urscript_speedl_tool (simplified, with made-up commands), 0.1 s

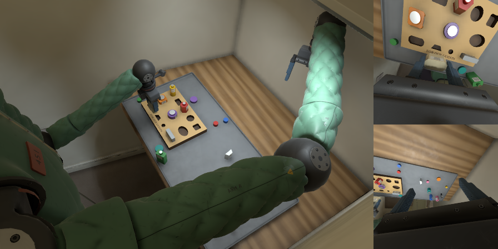R 411 717 678, -11 96 -25, 85 -3 -52, 110. L -161 950 770, 5 100 2, 56 -1 -83, 51. Camera 1085, -1 82 57, 100 1 0

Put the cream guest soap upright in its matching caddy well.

right: speedl(in_tool([0.002, -0.004, -0.001, 0.00, 0.00, 0.00]), a=5)
right: rq_move(0)
left: speedl(in_tool([0.054, -0.190, 0.098, 0.05, -0.15, 0.21]), a=5)
left: rq_move(160)
